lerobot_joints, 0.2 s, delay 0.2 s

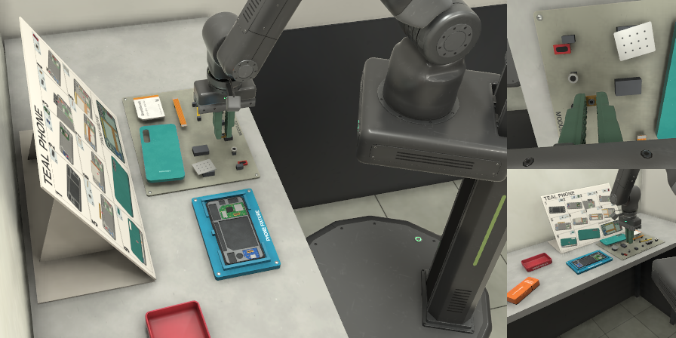R joints -28 46 107 0 27 94, 440 126 51, 0 0 -100, 91 41 0, 10. Torso joints 507. Camera 285 1229 1060, 6 -71 -71, -99 -14 6
{"j1.pos": -27.7, "j2.pos": 45.9, "j3.pos": 107.0, "j4.pos": -0.3, "j5.pos": 27.2, "j6.pos": 93.8, "grip.pos": 9, "t1.pos": 506.5}

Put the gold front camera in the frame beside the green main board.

{"j1.pos": -39.2, "j2.pos": 47.0, "j3.pos": 103.0, "j4.pos": 0.1, "j5.pos": 29.9, "j6.pos": 104.9, "grip.pos": 7, "t1.pos": 506.6}
